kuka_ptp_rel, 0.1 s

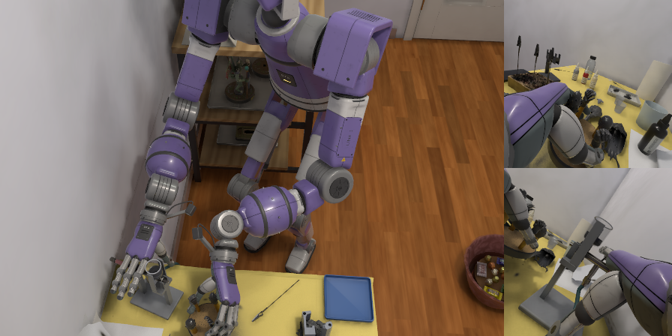R joints 55 11 -33 83 -1 -33 27, 650 -26 723, 46 17 -87, 84 23 48, 96, tips 47 -31 111, 27 148 90, 4 153 102, -18 145 97. L joints 55 11 -34 82 -37 -65 130, 667 154 740, 77 -19 -61, -32 -94 -11, 61, tips 15 -9 123, 21 -85 125, 4 -86 125, -13 -97 121. Torso joints 347. Base. Camera 1001 507 1827, -54 -35 -76, -54 84 0

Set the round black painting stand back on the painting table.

L: PTP_REL {A1 0.08, A2 -0.19, A3 0.06, A4 -0.27, A5 -0.23, A6 0.10, A7 0.37}
L: GRIP(46.3)
